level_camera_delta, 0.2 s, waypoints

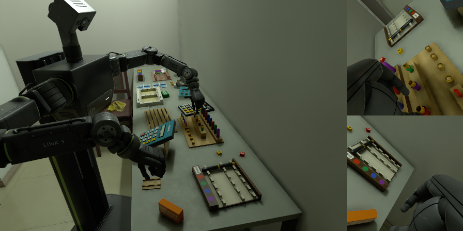R -83 428 478, 0 100 0, 98 0 18, 14, tips 13 21 105, 13 58 106, 6 36 62, -8 33 55, -18 33 50. L 85 528 1093, -1 100 1, -31 -1 95, 17, tips 13 -18 105, 13 -59 105, 5 -37 62, -8 -34 55, -18 -33 50. Base. Camera 640, -3 45 89, 100 7 0

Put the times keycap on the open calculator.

R500500500500500500499t500500500i500500500m500500500r500500499l500500500 L512500432500501499499t500500500i500500500m500500499r500500500l500500500 B500500500
